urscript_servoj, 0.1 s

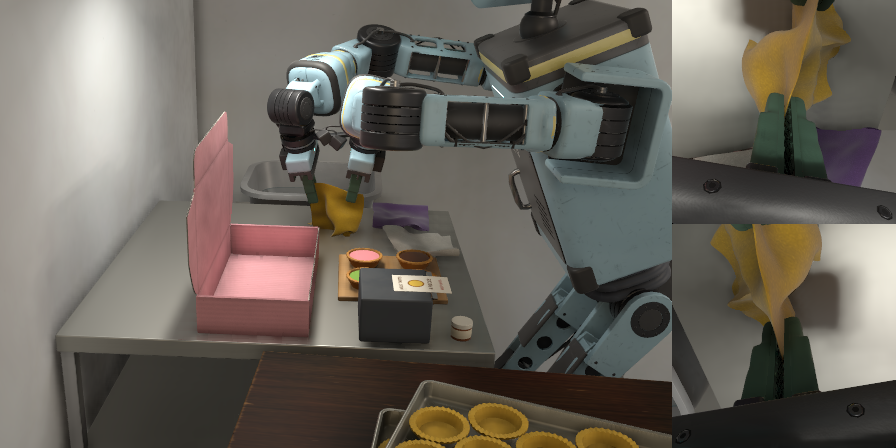R joints 122 4 -111 69 109 -93 -113, 513 -54 83, -21 -26 -94, 9 95 -28, 3. L joints 118 17 -99 110 79 -65 93, 432 -43 91, 17 -29 -94, -9 -96 28, 3. Torso joints 433. Base. Camera 460 1451 580, 0 -94 -35, -100 -1 3
servoj([2.1327, 0.0643, -1.9458, 1.1964, 1.9095, -1.6299, -1.9671]) # right
rq_move(248) # right
servoj([2.0511, 0.2994, -1.7310, 1.9252, 1.3792, -1.1348, 1.6149]) # left
rq_move(248) # left
set_torso([0.433])
set_base([0.000, 0.000, 0.0000])

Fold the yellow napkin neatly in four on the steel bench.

servoj([2.1081, 0.0062, -1.9562, 1.1327, 1.9013, -1.6450, -1.9664]) # right
rq_move(255) # right
servoj([2.0345, 0.3540, -1.7547, 1.9588, 1.3524, -1.0859, 1.6004]) # left
rq_move(243) # left
